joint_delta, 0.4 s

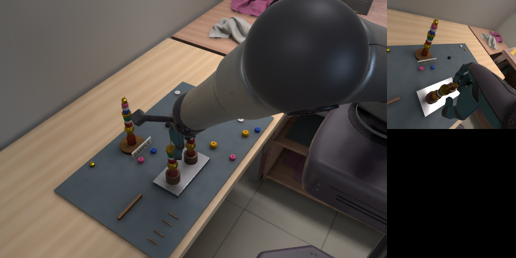R joints -75 66 -49 118 42 10 57, 454 131 902, 7 7 -100, 68 -74 -1, 21, tips 17 21 106, 17 72 107, 6 43 74, -10 41 64, -22 39 58. Torso joints 800. Base. Camera 60 566 1512, 45 -58 -68, -79 -61 -1

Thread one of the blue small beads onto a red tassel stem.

R525492401443454640503496t500501500i500499500m499500500r500499502l501500502 B500500500
